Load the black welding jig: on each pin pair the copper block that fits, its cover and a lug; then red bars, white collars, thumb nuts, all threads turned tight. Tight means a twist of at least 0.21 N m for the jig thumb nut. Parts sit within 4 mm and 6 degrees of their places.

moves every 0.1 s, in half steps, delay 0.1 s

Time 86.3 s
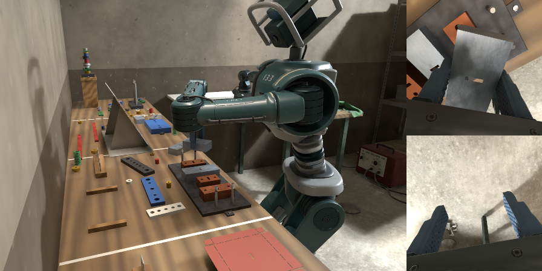C517 R558600674501600501415501552071e614542626 L493595523501600500545500590052e488545448

B499489517
L499500502499500502500 B499485523
B498481530
B498477536
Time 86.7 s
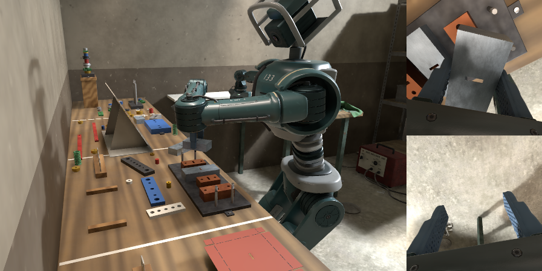C517 R549600677501600501412501548071e607542634 L493595523500600500540500592052e493545448

B498473542
B498470547
B498468551
B498465555
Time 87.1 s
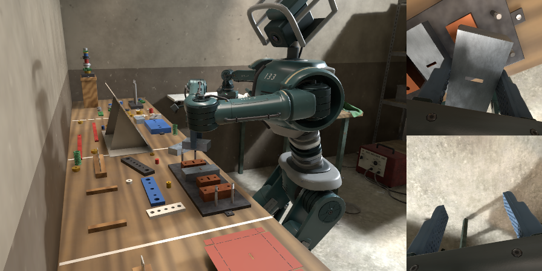C517 R529600684501600501407501536071e591542648 L492595523500600500528500596052e502545449

B497463558
B497462560
B498461562
B498460563
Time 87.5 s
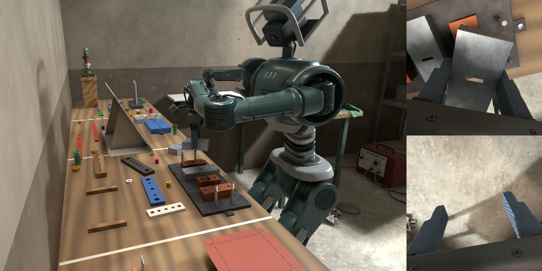C517 R505600687501600501403501522071e574542660 L492595524500600500514500599052e511545451

L500500500 B498460563
B498461561
B498462560
B497463558
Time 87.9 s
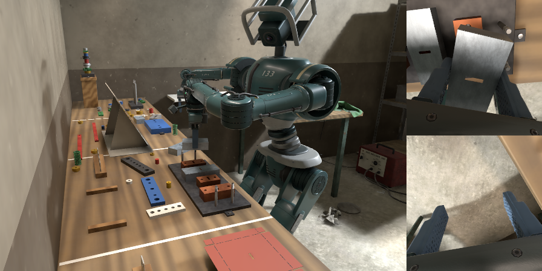C517 R474600687501600501400501504071e547542673 L491595524500600500495500600052e523545456

B497465555
B498468550
B498471546
B498474541
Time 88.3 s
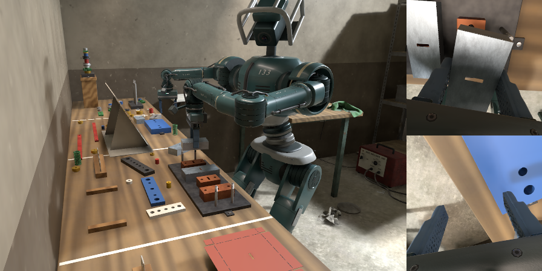C517 R444600682501600501401501487071e516542681 L490595524500600500478500598052e534545464

B498478535
B499481529
B499486523
B499490516
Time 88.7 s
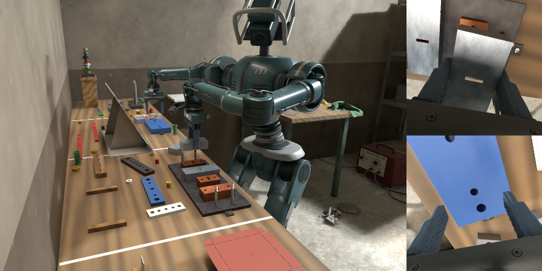C517 R430600677501600501402501478071e504542682 L490595524500600500469501595052e538545467

B499495509
hold
hold
hold
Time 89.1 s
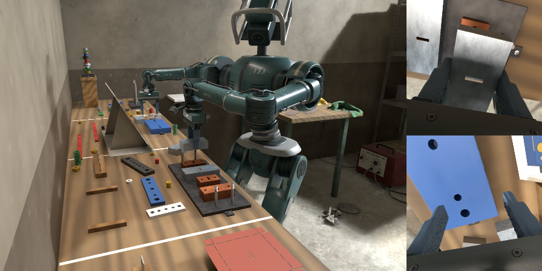C517 R425600675501600501403501475071e499542683 L490595524500600500466501594052e540545468

hold
R488492519503496502500 L499512494500498500500
R473486539508494503500 L498524489502498501500
R457490560512490503500 L499538487502498501500
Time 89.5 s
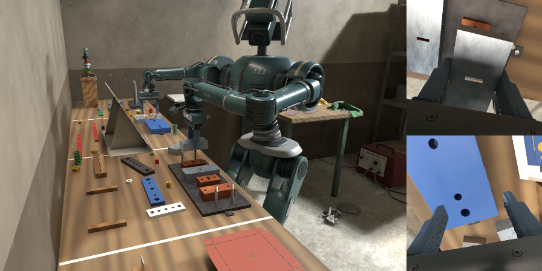C517 R424599677499600503404500473071e497541682 L490596523500600500466501594052e541547468

R447500573514488504500e460498489 L498544492502498501500
R441508581516486505500e452500486 L499542497
R437514583517486506500e450500482 L498534499
R442522579517486506500e451502480 L500520500
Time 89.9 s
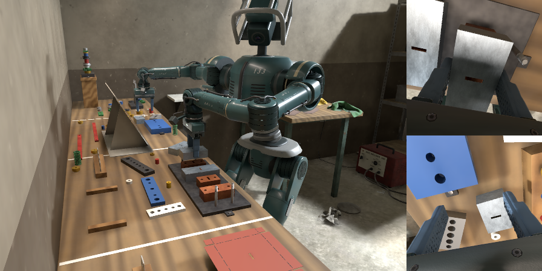C517 R414599690496599511406500466071e490540680 L489604522500600501465499594052e542550467

R449528569515486507500e454506480
R465538547510490506500
R483542523 L500500500
R496530507
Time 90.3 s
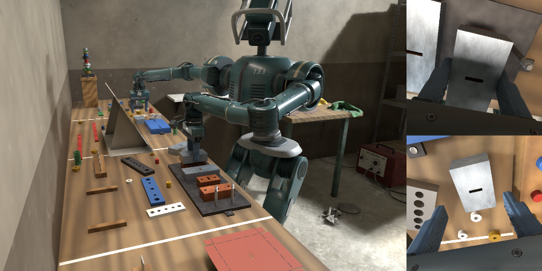C517 R403606704490597520409500458071e480541676 L489607522500600501465499594052e542552467

R499512502
hold
hold
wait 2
R499516497 L500502500
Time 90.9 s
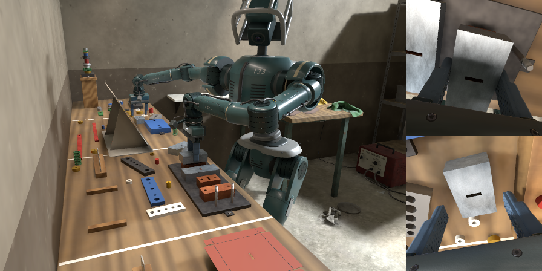C517 R403609705490597520409499458071e480542676 L489607521500600501465499594052e542552467

R499532497 L500508500
R499536497 L500512500
R499530497 L500514500
R499522497 L500518500
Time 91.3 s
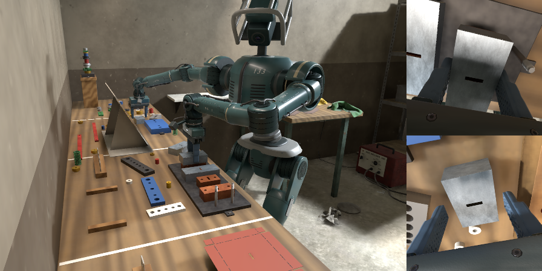C517 R403614704490597520409499458071e479542675 L489608521500600501465499594052e542552468

R500514500 L500522500
R500508500 L500524500
L500524500
R500500500 L500520500
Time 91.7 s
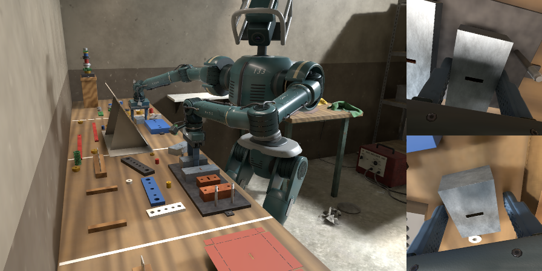C517 R403617704490597520409499458071e478543675 L489612521500600500465499594052e543555468

L500512500
L500506500
hold
hold
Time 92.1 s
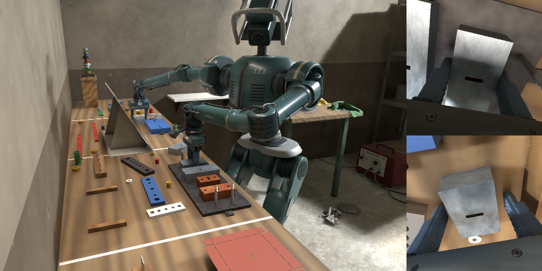C517 R403617704490597520409499458071e478543675 L489615521500600501465499594052e543556468

R500500500500500500460 L500502500498500499510
R500500500500500500460 L500502500498500499509
R500500500500500500460 L500502500500500500500
R500500500500500500460
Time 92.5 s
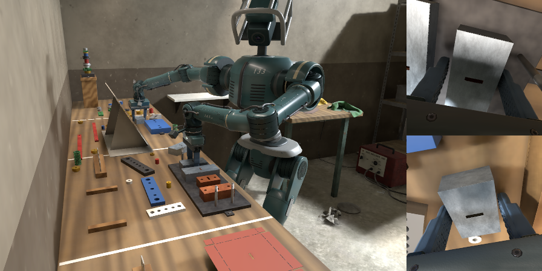C517 R403618704490597520409499458053e478543675 L489616521500600500465500594061e543556468

R500500500500500500490
R500500500500500500490
R500484500500500500490 L500490500
R500458500e515500507 L500474500
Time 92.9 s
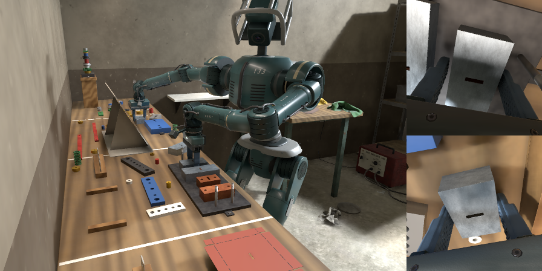C517 R403617704490597520409499458053e478543675 L489616521500600500465500594061e543556468

R505432492500502500500 L502460494
R512416477500506500500 L504456483
R522420455500510500500 L505462465
R531434429500516500500 L508472446e532476468
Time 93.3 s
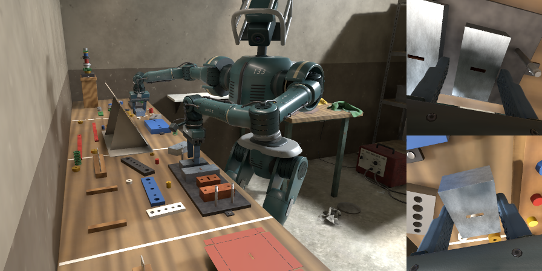C517 R405601700490597521408499462053e484540678 L490607518500600500465500594061e544552466

R538450410500520500500e538494515 L511482434
R544462402498522499500e533500512 L510488428
R546470399498522499500e525500509 L510490428
R545474396498522499500e516498505 L510488428
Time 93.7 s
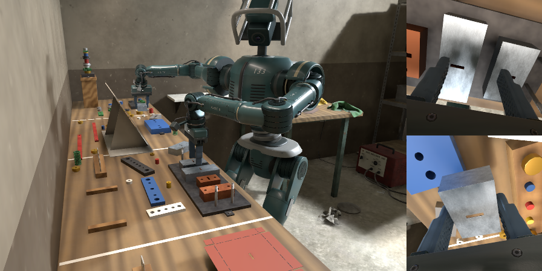C517 R413592683493597522404499474053e490539680 L492604505500600501465499594061e551550460

R545478396498522499500e508500503 L512490429
R546482394497522501500e500502500 L511492427
R546484394497524501500 L510494428
R546486394498524499500e483484494 L510494428e521494490
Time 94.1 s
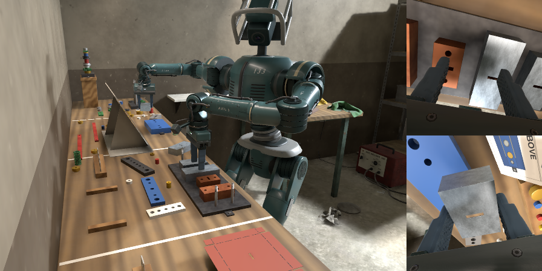C517 R424587659497597523400499491053e492538681 L494602488500600500465499594061e562547454

R546486391498522499500e475472491 L510494428e537490483
R546490391498522499500e469476490 L511496427
R548490391497522498500e457494482 L513496428
R548492391497522498500e449506479 L513496428500500500500
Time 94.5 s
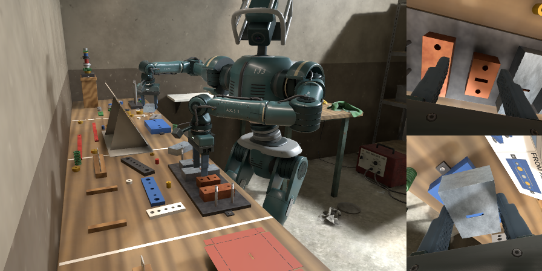C517 R433584641500597523400499505053e488535680 L497601475500600500465500594061e567546451

R548494391498522499500e441512474 L510496428
R547492390498524499500e432510466 L509496427
R548494391498524499500 L510500428
R548494391497522498500 L510500428
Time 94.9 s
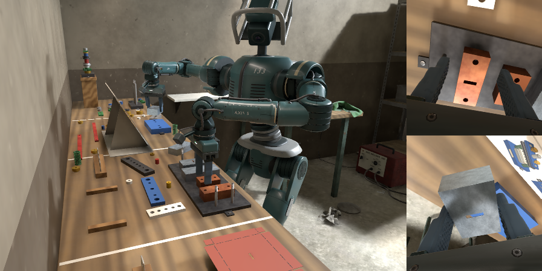C517 R443583619505597522402500521053e476536674 L499601460500600500465500594061e573545449

R548496391497522498500 L511500431
R547498393498524499500 L510502435
R547498393498524499500 L509504442
R550498392498522499500 L506506449
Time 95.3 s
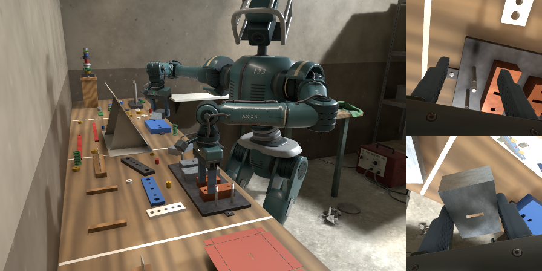C517 R453582597508597521407500537053e460537661 L501601446500600500465500594061e576545448

R550500392498522499500 L506508461
R549500394498524499500 L503508476
R549500394498524499500e447498390 L502506489
R547502393498524499500
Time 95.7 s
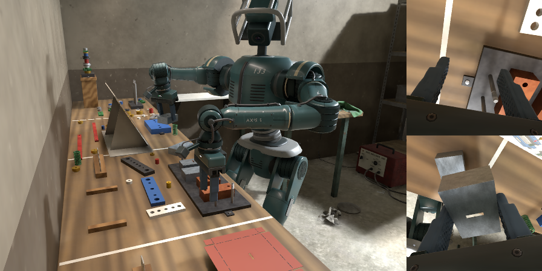C517 R463581575512597519414501551053e445539640 L503602439500600500465500594061e577545448

R549504394498524499500 L500502500
R549506394498522499500
R548506395498522499500
R548506395498522499500
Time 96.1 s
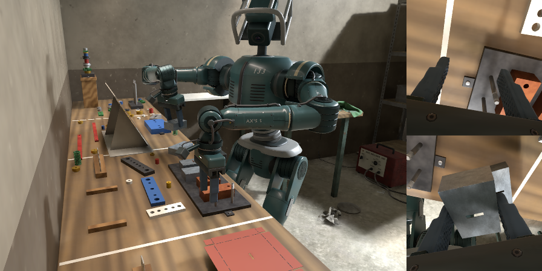C517 R474582551516597517425501566053e437539610 L503603439500600500465500594061e577545448

R548508395497524501500
R546510394497524501500e513498394
R546512394500522500500
R545514396500522500500
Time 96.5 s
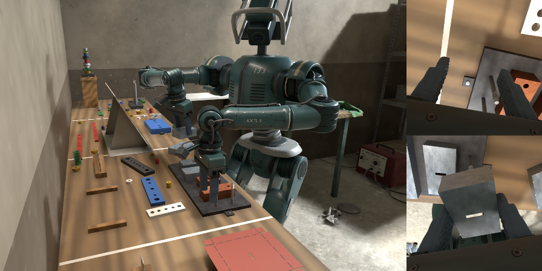C517 R484584529518597514437501577053e440539587 L503603439500600500465500594061e577545448

R547518397498522499500
R544518398498522499500
R544522398497522501500
R544526398497522501500
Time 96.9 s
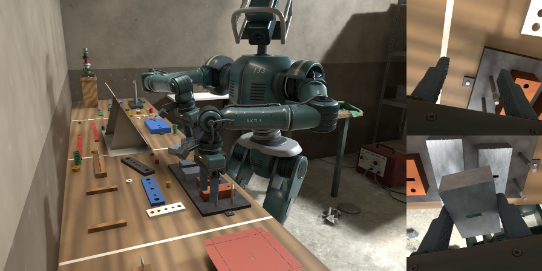C517 R493587510520597512448501585053e446541572 L503603439500600500465500594061e577545448

R542534401498520499500
R538540408498520499500
R530546427499516502500
R521550449499512502500
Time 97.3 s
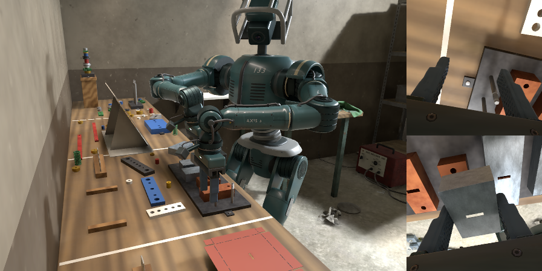C517 R502595490522597508461501592053e457543555 L503603439500600500465500594061e577545448

R509540470
R501520487
hold
hold
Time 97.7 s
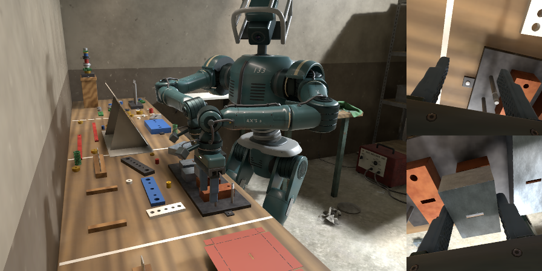C517 R504601485522597507464501593053e463547550 L503603439500600500465500594061e577545448

hold
R498508506501500498500
R501516510504500498500
R501518510
R501516506
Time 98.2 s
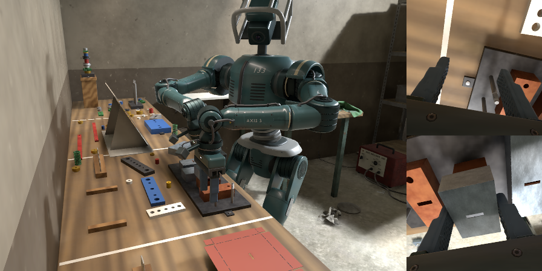C517 R504603486523597508464501593053e463548550 L503603439500600500465500594061e577545448

R501514503
R500514500
R500518500
R500522500
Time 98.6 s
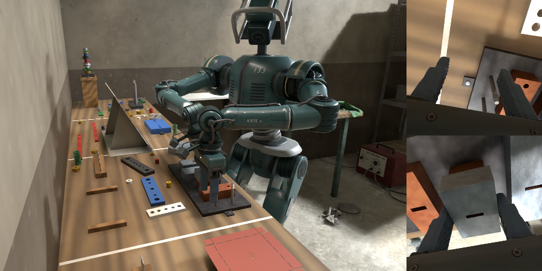C517 R504607486523597509464500593053e463550551 L503603439500600500465500594061e577545448

R500524500
R500524500
R502520501
R500514500
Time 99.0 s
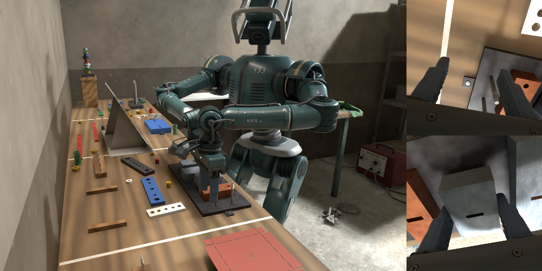C517 R504611486523597509464500593053e463552551 L503603439500600500465500594061e577545448

hold
hold
hold
R500502500500500500518
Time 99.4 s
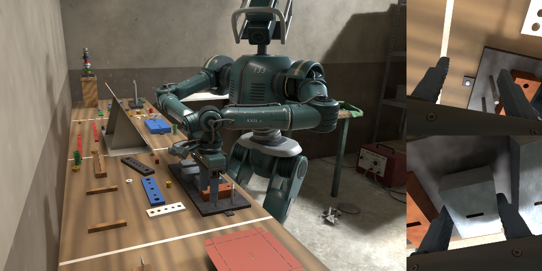C517 R504613486523597509464500593053e463553551 L503603439500600500465500594061e577545448

hold
hold
hold
R500484500 L502494494500494500500
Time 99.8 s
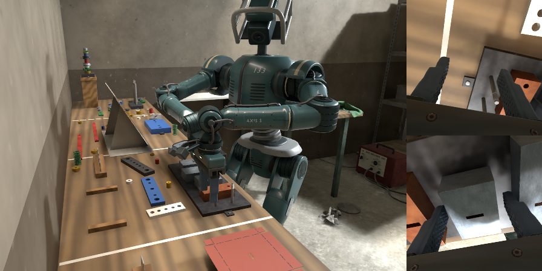C517 R504613486523597509464500593071e463553551 L503603439500600500465500594061e577545448

R500456500 L502486485500484500500
R501438503500492500500 L504484479500476500500
R504438509500478500500 L504488474500474500500
R506452513500466500500 L504492472500472500500
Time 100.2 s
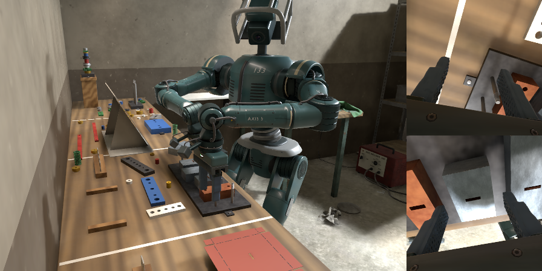C517 R504604487523597509460500592071e463549551 L503600435500600500454500589061e577544448

R508466514500460500500 L504494472500470500500
R509476515500460500500 L503496473500470500500
R509482515500460500500 L504498472500470500500
R506486516500460500500 L504500472500470500500
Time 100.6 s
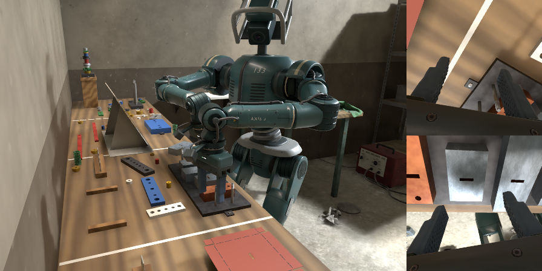C517 R506597490519597515434501575071e463544549 L504599429500600500434500575061e577544448

R506488516500460500500 L504500472500472500500
R506488516500460500500 L504500472500472500500
R508490514500460500500 L504500472500470500500
R508492514500462500500 L506502473500470500500
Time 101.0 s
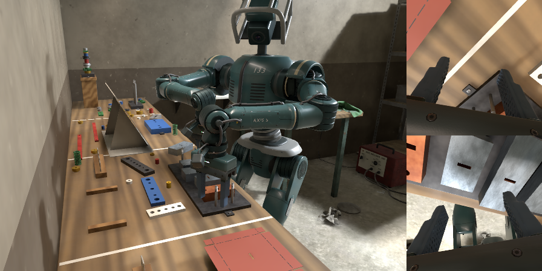C517 R507594493514597519417501556071e464543549 L505599424500600500421500562061e576544449

R508494514500462500500 L506504473500472500500
R505494515500460500500 L504504472500472500500
R506496513500460500500 L504504472500470500500
R508496514502460501500 L504504472500470500500
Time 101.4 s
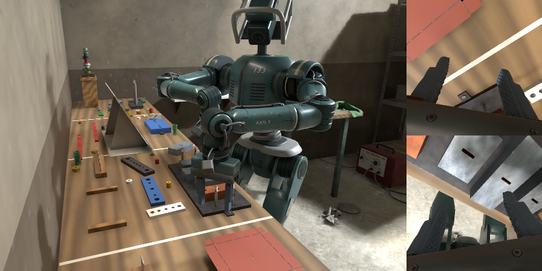C517 R508593497508597523404501527071e465541548 L506600417500600501409500541061e574544449

R508498514502460501500 L504506472498470499500
R506502513500462500500 L503510473498472499500
R506506513500462500500 L503518476500474500500
R505506510500470500500 L503516481500482500500
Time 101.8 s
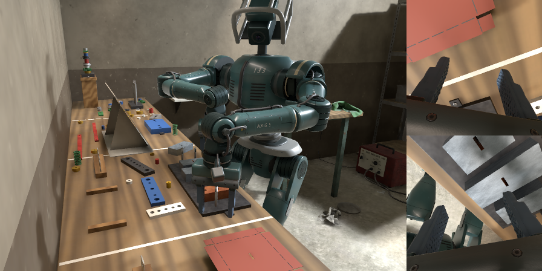C517 R510593499502597524400501502071e465541547 L507602412501600500403501524061e572544450

L501508491499492502500
hold
L500500500500500500500
hold
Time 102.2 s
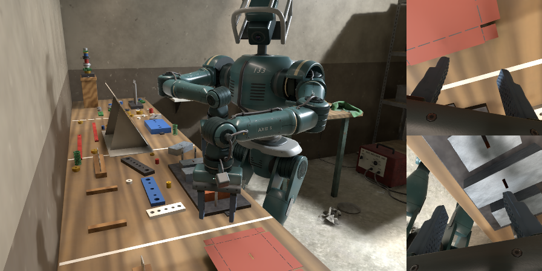C517 R510594500499597524400501492071e466541547 L507603410500600500402500518061e571545450

hold
hold
B500500498
B500500491
B500500482
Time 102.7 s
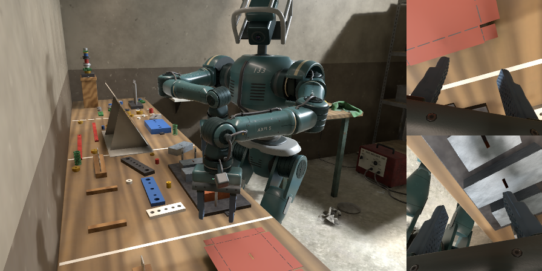C517 R510594501499597524400501493071e466541548 L506603411501600500402500519061e570545450

B500501472
B500501462
B500501453
B501500445
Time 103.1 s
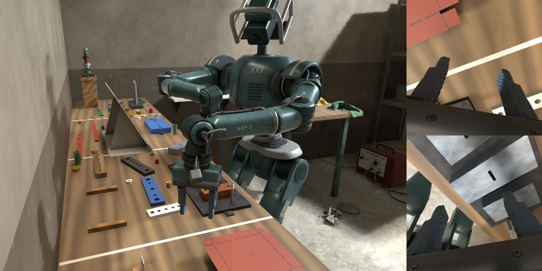C517 R504594505501597524400501502071e464541554 L493603416501600500404500527061e561545450

R499500502 B501500437
B501500431
B500501426
B500501421
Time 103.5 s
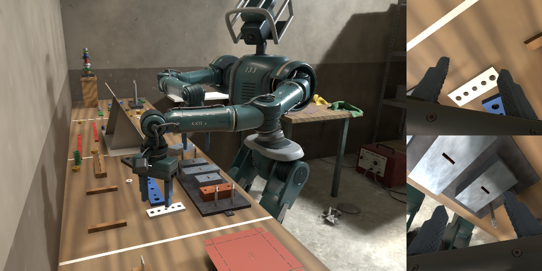C517 R490594519507597523403501523071e462541577 L460603434501600500412501547061e533545453

B500501418
B501501416
B501501415
B501501415
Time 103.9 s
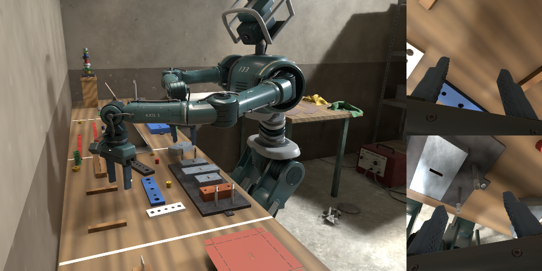C517 R481594536511597521410501543071e464541595 L434603459501600500424501564061e512545460

B500501417
B500501420
B500501424
B501501429
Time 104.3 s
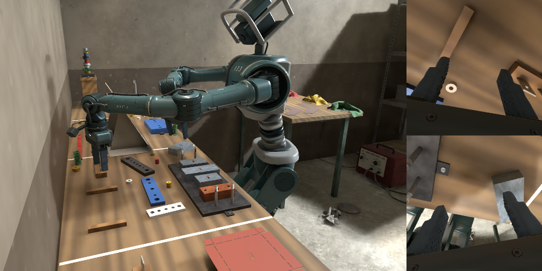C517 R474594558517597518424501565071e475541623 L408603496501600500443501582061e481545480

B501500435
B501500442
B500500450
B500501458
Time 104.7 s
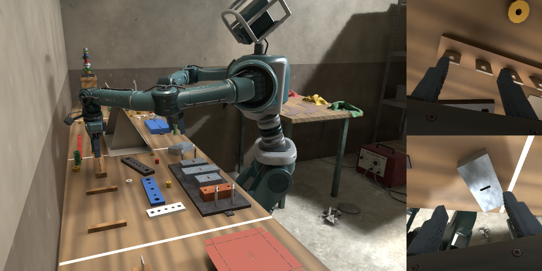C517 R472594572519597515435501576071e483541634 L398603522501600500457501590061e469545492

B500501468
B500500477
B500500487
hold
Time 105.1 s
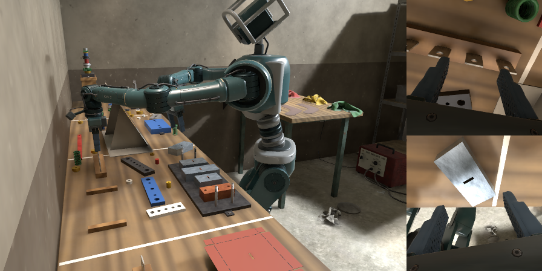C517 R472594580520597513442501582071e489541642 L394603536501600500465501594061e461545502

hold
hold
hold
hold
R503502499496488507500
